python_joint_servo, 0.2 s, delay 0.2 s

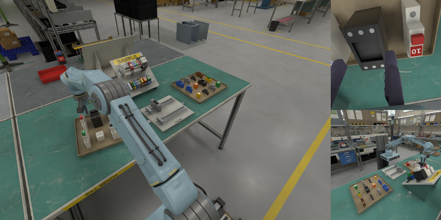R joints 0 57 11 51 -35 86 -5, 739 48 101, 0 0 -100, 19 98 0, 54. Torso joints 518. Base. Camera 5 131 653, 58 -48 -66, -63 -77 0
arm.servo_j([0.004, 1.002, 0.193, 0.891, -0.610, 1.503, -0.095])
arm.gripper.move(0.054)
torso.move(0.518)
base.move(0.000, 0.000, 0.000)

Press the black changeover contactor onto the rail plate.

arm.servo_j([0.005, 1.007, 0.193, 0.896, -0.604, 1.490, -0.082])
